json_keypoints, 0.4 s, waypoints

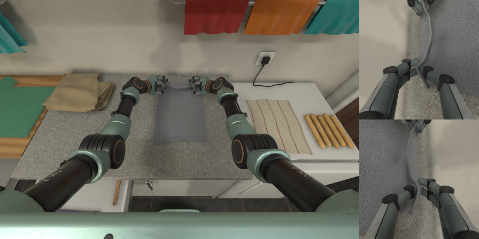R 769 -69 206, 67 48 -56, 65 -1 76, 0, tips 0 -8 147, 12 6 148, -12 6 147. L 769 79 208, 67 -49 -56, -64 1 -77, 0, tips 0 6 146, 12 -7 148, -12 -8 147. Base. Head 0 56. Camera 127 0 829, 55 0 -83, 0 -100 0
{"right": {"points": [688.9, -127.0, 274.1, 762.9, -69.0, 198.9, 775.8, -69.1, 214.1], "thumb": [0.0, -7.6, 146.5], "index": [11.5, 6.0, 147.9], "middle": [-11.5, 6.1, 147.0]}, "left": {"points": [688.7, 138.0, 275.6, 762.3, 79.3, 200.6, 775.1, 79.1, 215.9], "thumb": [0.0, 5.7, 146.4], "index": [11.5, -6.9, 147.6], "middle": [-11.5, -8.4, 147.1]}, "base": [0.0, 0.0, 0.000], "head": [0.000, 0.980]}

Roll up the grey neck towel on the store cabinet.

{"right": {"points": [685.9, -126.7, 267.1, 757.9, -68.7, 189.9, 771.2, -68.9, 204.8], "thumb": [0.0, 12.0, 136.9], "index": [11.5, -10.4, 140.2], "middle": [-11.5, -7.5, 140.6]}, "left": {"points": [686.5, 138.0, 268.4, 758.2, 79.3, 191.6, 771.4, 79.1, 206.7], "thumb": [0.0, -13.2, 136.3], "index": [11.5, 7.9, 140.7], "middle": [-11.5, 5.7, 140.8]}, "base": [-0.1, 0.0, 0.000]}
